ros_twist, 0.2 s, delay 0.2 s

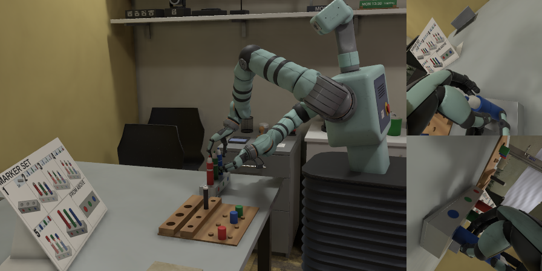R 530 49 67, 91 22 -34, -23 97 0, 20, tips 13 22 105, 20 54 105, 6 55 105. L 541 52 117, 0 0 -100, -55 -83 0, 39, tips 13 -14 105, 20 -64 105, 5 -65 105. Base. Camera -231 1541 610, 48 -85 -24, -88 -48 -3

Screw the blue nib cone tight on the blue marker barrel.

right_twist: {linear: {x: 0.000, y: 0.000, z: 0.000}, angular: {x: 0.00, y: 0.00, z: 0.00}}
right_gripper: {position: 0.005}
right_thumb: {thumb_x: 0.000, thumb_y: 0.000, thumb_z: 0.000}
right_index: {index_x: 0.000, index_y: 0.000, index_z: 0.000}
right_middle: {middle_x: 0.000, middle_y: 0.000, middle_z: 0.000}
left_twist: {linear: {x: 0.000, y: 0.000, z: 0.000}, angular: {x: 0.00, y: 0.00, z: 0.00}}
left_gripper: {position: 0.028}
left_thumb: {thumb_x: 0.000, thumb_y: -0.008, thumb_z: 0.000}
left_index: {index_x: 0.000, index_y: 0.009, index_z: 0.000}
left_middle: {middle_x: 0.000, middle_y: 0.009, middle_z: 0.000}
cmd_vel: {linear: {x: 0.000, y: 0.000}, angular: {z: 0.00}}
